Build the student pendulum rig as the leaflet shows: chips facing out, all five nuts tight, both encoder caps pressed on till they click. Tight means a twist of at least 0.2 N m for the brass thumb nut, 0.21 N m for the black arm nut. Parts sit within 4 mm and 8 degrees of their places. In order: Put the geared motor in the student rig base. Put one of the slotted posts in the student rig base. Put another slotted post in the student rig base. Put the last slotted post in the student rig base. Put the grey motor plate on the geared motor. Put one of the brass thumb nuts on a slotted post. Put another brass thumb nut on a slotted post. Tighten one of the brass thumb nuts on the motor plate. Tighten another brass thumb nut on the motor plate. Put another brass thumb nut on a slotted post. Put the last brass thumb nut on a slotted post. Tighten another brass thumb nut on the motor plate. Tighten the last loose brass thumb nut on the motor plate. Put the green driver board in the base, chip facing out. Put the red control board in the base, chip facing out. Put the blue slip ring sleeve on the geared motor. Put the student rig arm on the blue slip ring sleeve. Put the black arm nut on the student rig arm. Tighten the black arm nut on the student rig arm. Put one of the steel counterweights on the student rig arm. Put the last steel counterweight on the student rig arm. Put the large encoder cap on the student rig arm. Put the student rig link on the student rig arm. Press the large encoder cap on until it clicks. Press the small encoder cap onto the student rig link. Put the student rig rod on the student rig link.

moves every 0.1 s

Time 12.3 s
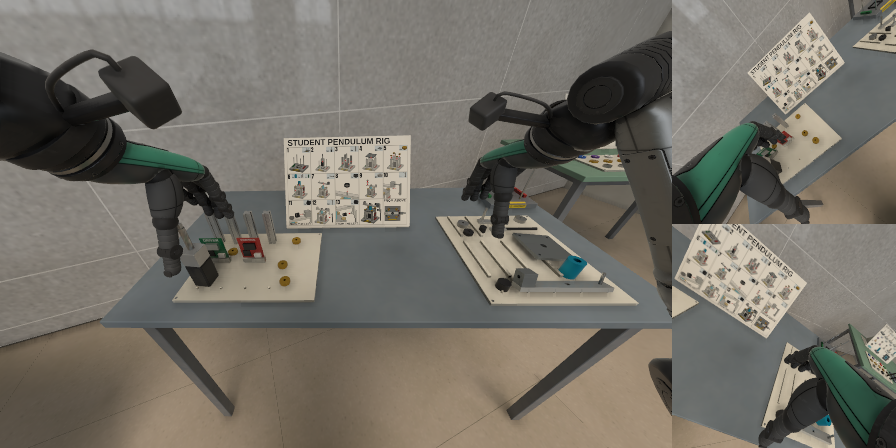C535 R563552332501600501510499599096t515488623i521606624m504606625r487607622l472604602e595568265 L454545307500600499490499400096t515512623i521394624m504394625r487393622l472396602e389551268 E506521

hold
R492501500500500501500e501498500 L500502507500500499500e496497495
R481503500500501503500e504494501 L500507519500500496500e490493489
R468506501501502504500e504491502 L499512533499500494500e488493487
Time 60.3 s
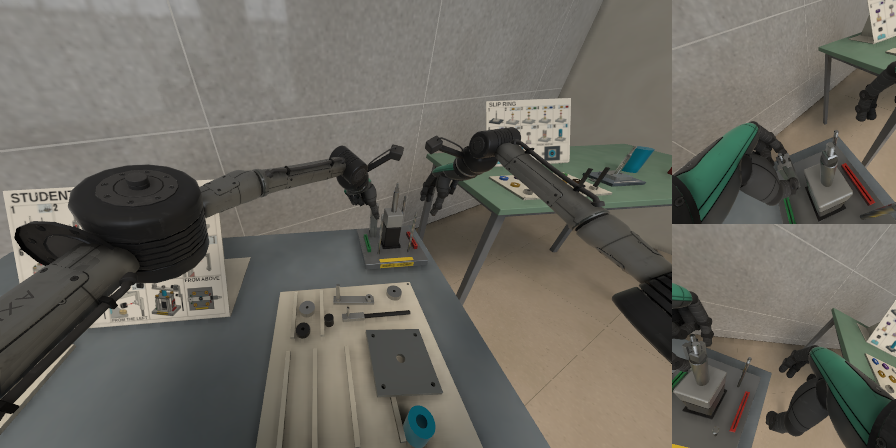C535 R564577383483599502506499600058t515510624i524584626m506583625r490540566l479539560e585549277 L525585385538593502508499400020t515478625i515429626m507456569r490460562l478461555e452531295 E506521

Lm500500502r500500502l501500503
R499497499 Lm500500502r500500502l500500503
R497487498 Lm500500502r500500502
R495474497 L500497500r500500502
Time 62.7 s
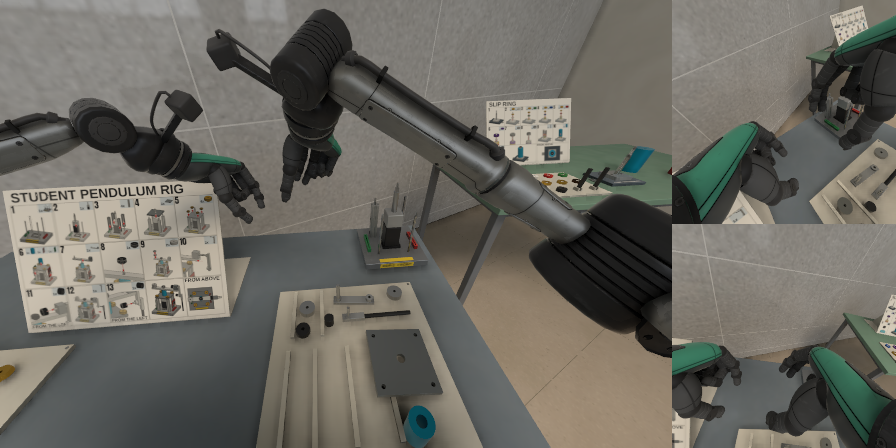C535 R478542341464593510524499597058t515510624i524584626m506583625r490540566l479539560e563537284 L456556339540591492482499402021t515478625i515428626m506456574r490460566l478461559e380526256 E506521

R455513476500503504500e472504502 L454503469499506499500
R459520479500502503500e477502501 L455507470499505500500
R469523484500501502500e487495500 L458513472500505500500
R480522489500501501500e497491499 L463520475500505500500
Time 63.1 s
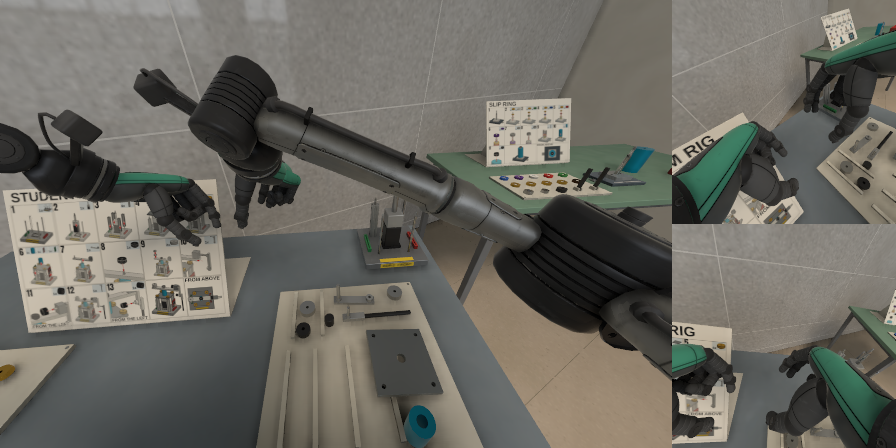C535 R463550333461591511527500596058t515510624i524584626m506583625r490540566l479539560e553537285 L438559326541591490475500403021t515478625i515428626m506456574r490460566l478461559e373535237 E506521

R491513494500501501500e500493500 L472524481499504500500
R498504498 L481522487
L490514493499501500500
hold
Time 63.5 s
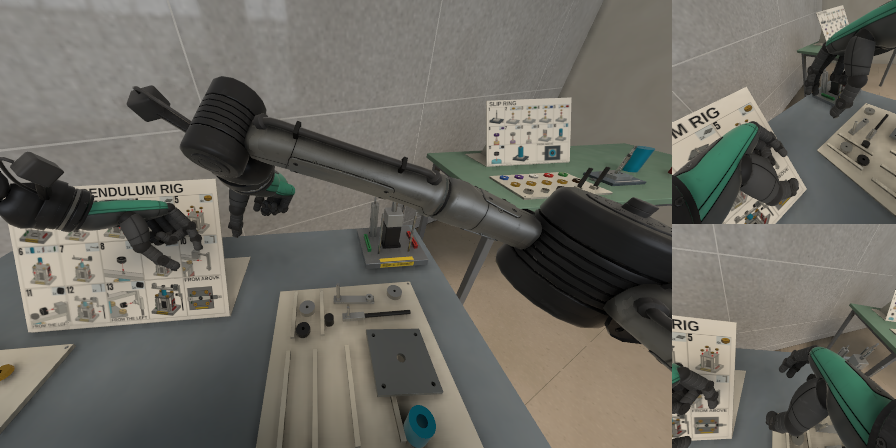C535 R461552332460591512527500596058t515510624i524584626m506583625r490540566l479539560e553535285 L431566321541590488472499404021t515478625i515428626m506456574r490460566l478461559e372539228 E506521

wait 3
R500500500
L500500500
R501500500
L500500500
hold
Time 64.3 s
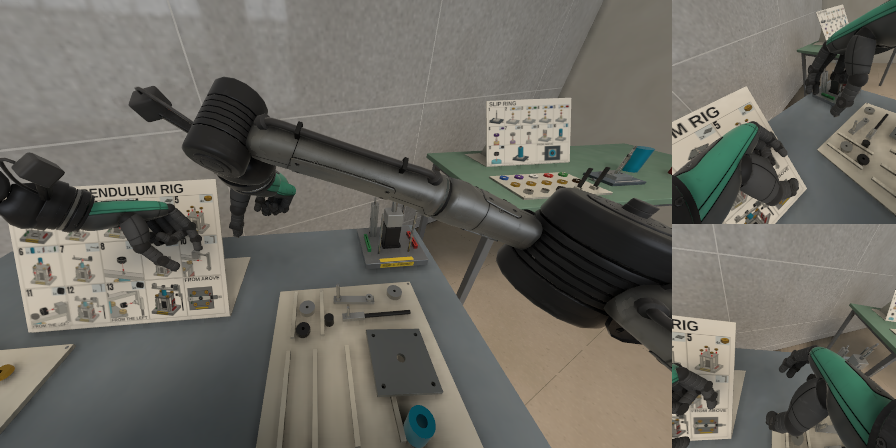C535 R461553332460591511527500596058t515510624i524584626m506583625r490540566l479539560e553535285 L431566321541591487472499404021t515478625i515428626m506456574r490460566l478461559e371539228 E506521

L500500500
hold
Rt501498500i499503500m499495499
Rt500491501i496511501m499482490
Rt500484500i494517500m499464469
Rt500482499i494516498m500468460
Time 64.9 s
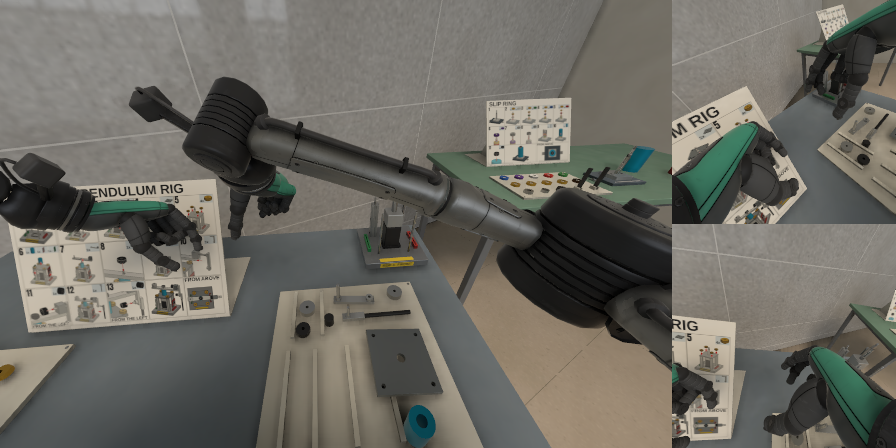C535 R461553332460591511527500596062t515501625i520596627m505561612r490540566l479539560e553535285 L431567321541591487472499404021t515478625i515428626m506456574r490460566l478461559e371539228 E506521

Rt500487498i495510497m501482463
hold
hold
Rm500500497
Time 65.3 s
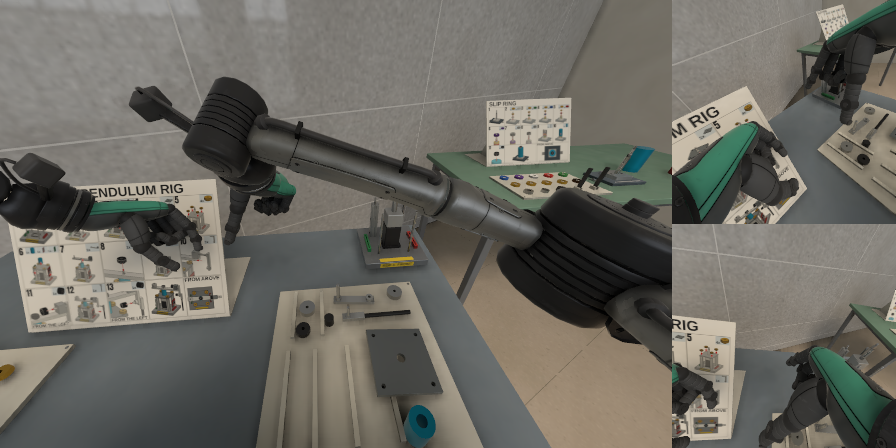C535 R461553332460591511527500596071t515488623i515604624m506543575r490540566l479539560e553535285 L431567321541591487472499404021t515478625i515428626m506456574r490460566l478461559e371539228 E506521

hold
B499503502
B497508505
B495515509
L497500499 B493521513
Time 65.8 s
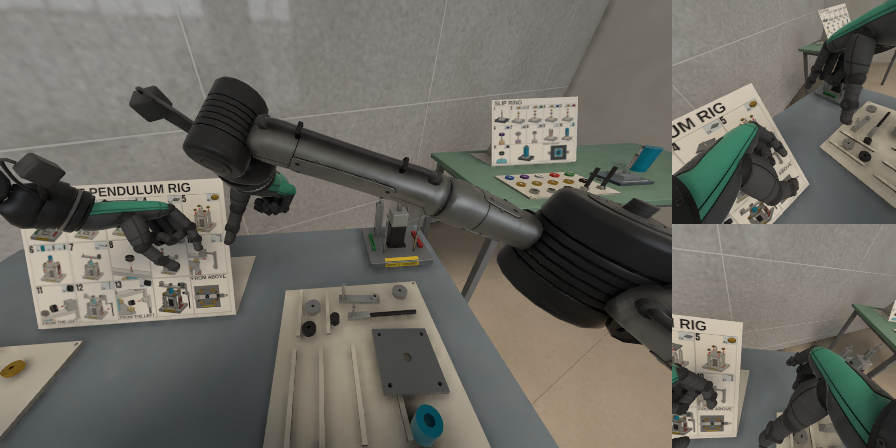C535 R461552332460591511527500596071t515488623i515604624m506543574r490540566l479539560e553535285 L431566321540591487472499404021t515478625i515428626m506456574r490460566l478461559e371539228 E506521

B492527516
B490532519
B488536522
B486540524
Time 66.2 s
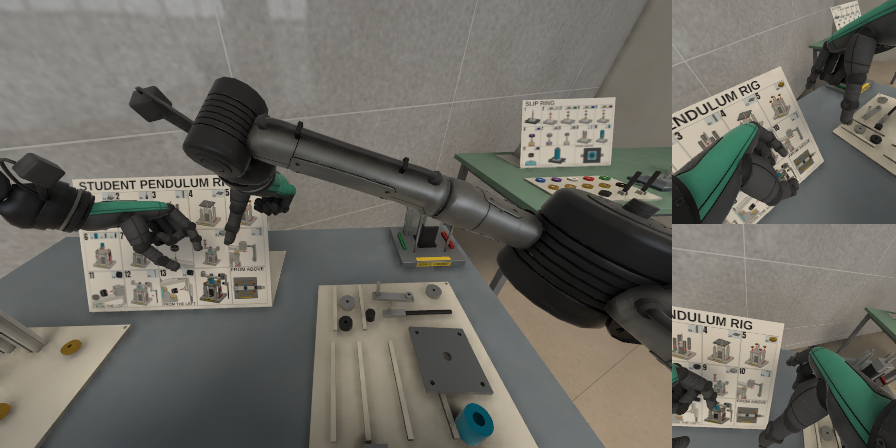C535 R461553332460591511527500596071t515488623i515604624m506543574r490540566l479539560e553535284 L431567321540591487472499404021t515478625i515428626m506456574r490460566l478461559e371539228 E506521

B485544526
B484547528
B483549530
B483550531
